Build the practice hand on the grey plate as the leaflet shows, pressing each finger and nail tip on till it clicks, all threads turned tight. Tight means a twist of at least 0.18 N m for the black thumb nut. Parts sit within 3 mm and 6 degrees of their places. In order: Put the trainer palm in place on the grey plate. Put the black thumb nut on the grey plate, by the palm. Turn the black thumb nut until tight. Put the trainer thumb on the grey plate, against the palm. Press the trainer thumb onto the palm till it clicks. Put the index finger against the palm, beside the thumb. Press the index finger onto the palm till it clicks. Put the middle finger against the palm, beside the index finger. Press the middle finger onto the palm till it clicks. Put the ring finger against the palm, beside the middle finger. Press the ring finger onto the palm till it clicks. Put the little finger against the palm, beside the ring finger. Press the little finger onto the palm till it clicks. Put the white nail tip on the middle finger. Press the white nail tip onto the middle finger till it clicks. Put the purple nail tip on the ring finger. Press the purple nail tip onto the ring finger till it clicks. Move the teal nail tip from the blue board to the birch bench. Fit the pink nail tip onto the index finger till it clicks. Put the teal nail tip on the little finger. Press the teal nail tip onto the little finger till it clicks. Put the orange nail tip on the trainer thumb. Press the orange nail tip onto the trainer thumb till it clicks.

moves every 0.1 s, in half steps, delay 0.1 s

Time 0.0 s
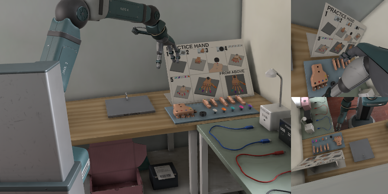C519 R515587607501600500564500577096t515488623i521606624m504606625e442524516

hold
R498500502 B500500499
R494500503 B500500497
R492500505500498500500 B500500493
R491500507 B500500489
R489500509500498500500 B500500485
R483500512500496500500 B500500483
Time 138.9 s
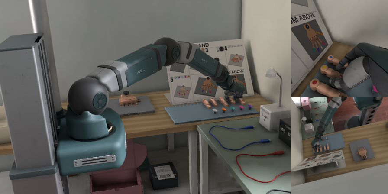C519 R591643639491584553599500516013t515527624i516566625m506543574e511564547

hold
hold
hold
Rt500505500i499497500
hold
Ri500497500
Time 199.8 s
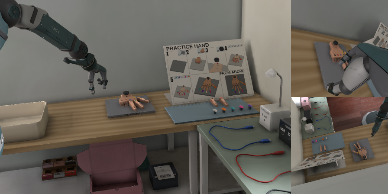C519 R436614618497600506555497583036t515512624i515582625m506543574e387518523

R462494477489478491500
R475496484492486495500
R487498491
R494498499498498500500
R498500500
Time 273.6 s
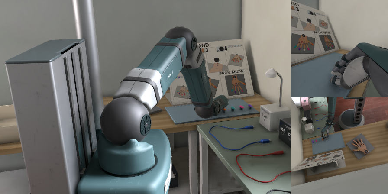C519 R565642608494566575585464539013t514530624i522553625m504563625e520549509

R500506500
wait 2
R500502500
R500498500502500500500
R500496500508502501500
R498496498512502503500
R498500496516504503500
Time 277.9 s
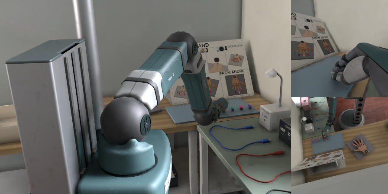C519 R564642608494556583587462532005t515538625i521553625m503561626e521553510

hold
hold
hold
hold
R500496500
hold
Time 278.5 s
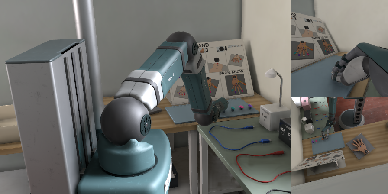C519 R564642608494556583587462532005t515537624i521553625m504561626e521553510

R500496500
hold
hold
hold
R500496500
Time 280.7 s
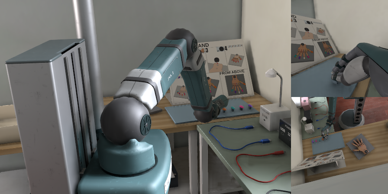C519 R564639608494556583587462532005t515537624i521553625m504561626e520550509

R468474503500496498500
R452472504500492498500
R428478508500488496500
R411486510502486496500
R397494511501484494500
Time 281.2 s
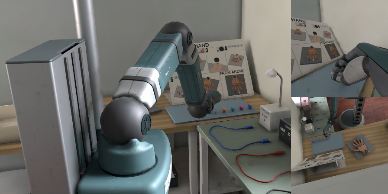C519 R552633609490556582583460538005t515537624i521553625m504561626e514544509

R393500513501482494500
R389500514501482494500
R387500514504482496500
R387500512504480496500
R387500514504480496500
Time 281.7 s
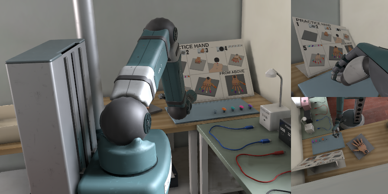C519 R525633611480555581575455549005t515537624i521553625m504561626e503542513

R387500514504480496500
R387502512504480496500
R391504512504482496500
R397506511504482496500
R409508510504484496500
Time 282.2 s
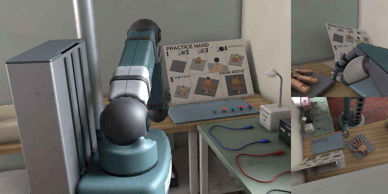C519 R497634614469554578564451559005t515537624i521553625m504561626e491543516

R424508509502486498500
R444506507502490500500
R460504503502494500500
R478502502500496500500
hold
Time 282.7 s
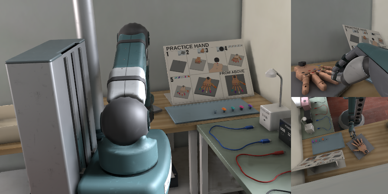C519 R482635616463553576557448564005t515537624i521553625m504561626e485546517

hold
hold
B504500500
B514500500
B523500500
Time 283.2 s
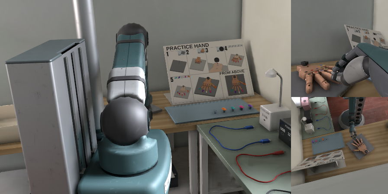C519 R482635616463554576557449564005t515537624i521553625m504561626e487545517

B523500500
B513500500
hold
hold
hold
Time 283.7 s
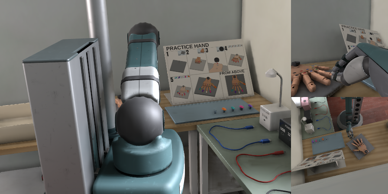C519 R489635615463554576557449564005t515537624i521553625m504561626e493545516

hold
hold
R498500500
R497504506
R491508513502498498500
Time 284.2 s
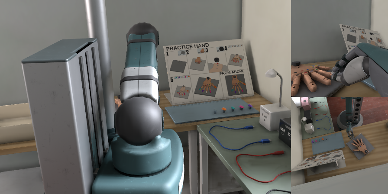C519 R489635615463554576557449564005t515537624i521553625m504561626e493546517

R489510517
R487510517500498500500
R489508515500498502500
R491508511
R493506509500500502500
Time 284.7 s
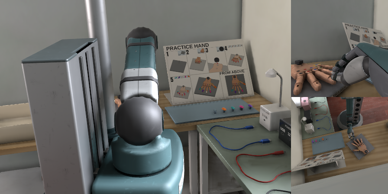C519 R486638620462553575556448565005t515537624i521553625m504561626e492550518

R495504506
R498504502
R500504500500500500500
hold
hold
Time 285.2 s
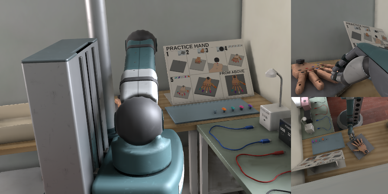C519 R485639621461553575556449565005t515537624i521553625m504561626e491551519

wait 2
R502502500
hold
R500502500
hold
R500502498
hold
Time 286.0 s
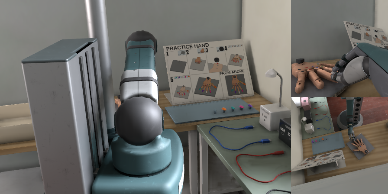C519 R486640621461553575556449565005t515537624i521553625m504561626e491552519

hold
R500496502490500501500
R500492504480500502500
R500492504476500502500
R500494504478500502500
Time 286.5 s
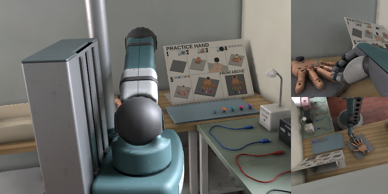C519 R486639621461560569557456570005t515537624i521553625m504561626e491547517

R500496502484500501500
R500498500
R500502500
hold
hold
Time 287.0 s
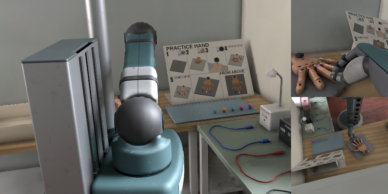C519 R486639621460565565557462573005t515537624i521553625m504561626e491545516

hold
hold
R502500500
hold
R502502498
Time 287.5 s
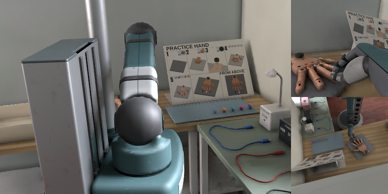C519 R486639621460565565557462573004t515538624i521553625m504561626e491545516

R500502498
hold
hold
hold
hold
R498500498
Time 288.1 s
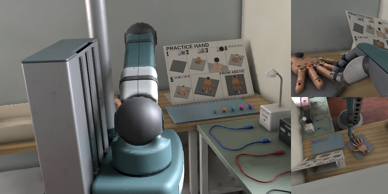C519 R486640621460565565557462573004t515537624i521553625m504561626e491545516

hold
hold
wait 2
R498502500
hold
R500504498
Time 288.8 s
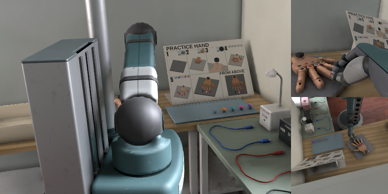C519 R485640621460565565557462573005t515538624i521553625m504561626e491545516

hold
Rt500502500
hold
hold
Rt499500500m500501500
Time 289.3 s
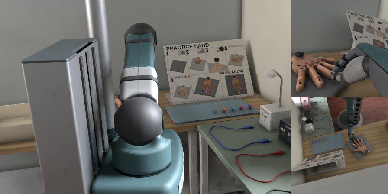C519 R486640621460565565557462573005t516538625i522554626m504561626e491546516

hold
Rt498498500
hold
Rt498499500
Rt499501499
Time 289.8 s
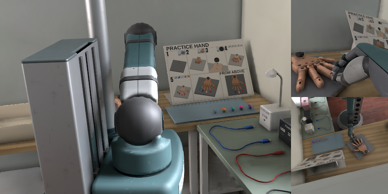C519 R486640621460565565557462573007t514536625i522554626m504562627e491546516

Rt501502499
Rt502503499
Rt503504500
Rt502502500
Rt502502500m500500499
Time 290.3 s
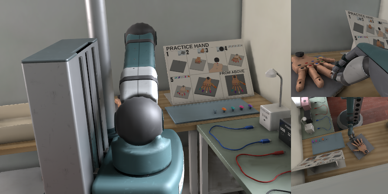C519 R486640621460565565557462573005t516538624i522555626m504562627e491546516

Rt501502500
Rt501499500i500499500m500502500
Rt501499500i500499500m500503501
Rt502499500i500499500m500503501
Rt500499500i500500499
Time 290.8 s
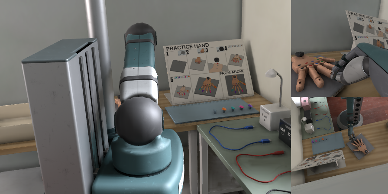C519 R486640621460565565557462573007t517537625i522555626m504565627e491546516

Ri500500499m500500499
Ri500501500m500499500
Rt499499499i500500501
hold
Rt499498500i500499500
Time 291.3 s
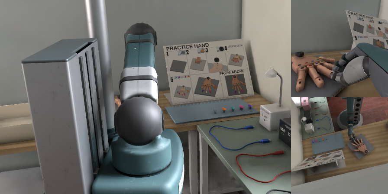C519 R485640621460565565557462573009t517536624i522555626m504565627e491546516

Rt499496501
Rt499496501
hold
Rt500497500
Rt500497500
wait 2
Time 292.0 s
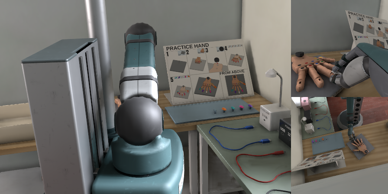C519 R486640621460565565557462573015t516530625i522555626m504565627e491546516

R498502500
hold
R500504500
hold
hold
hold
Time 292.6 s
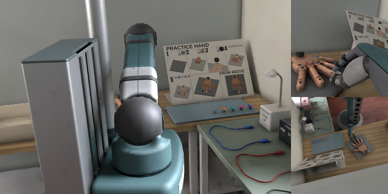C519 R485640621460565565557462573015t516530625i522555626m504565627e491546517

hold
R500504500
R500506498
hold
R500506498
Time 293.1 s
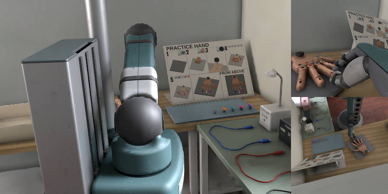C519 R485640620460564565557461573016t516530625i522556626m504565627e491546517

R500506500
hold
hold
hold
Rt500501500
hold
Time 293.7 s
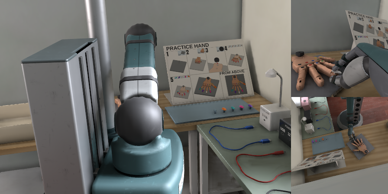C519 R485641620460564565557461573015t516530625i522556627m504565627e491546517

hold
Ri498504500m500505499
hold
Ri498505500m500505499
Ri499501499m500503499
Ri499498499
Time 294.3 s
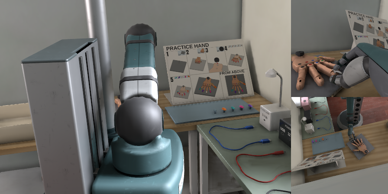C519 R485641620460564565557462573020t516531625i520561626m504570625e491546517

hold
hold
Ri500499499
hold
hold
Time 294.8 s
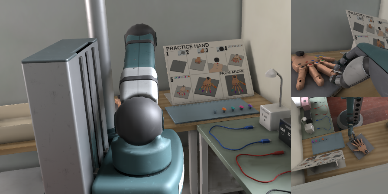C519 R485641621460564565557462573020t516531625i520561626m504571625e491546517

Ri499499500
hold
Ri499499499
R498504498
R498504498500500502500
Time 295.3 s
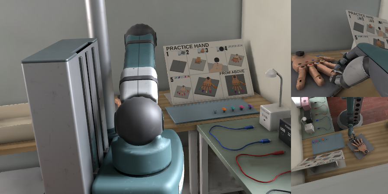C519 R485641621460564565557462573021t516531625i519562625m504571625e491546517

R498502496
R498502496
hold
Ri499499499
hold
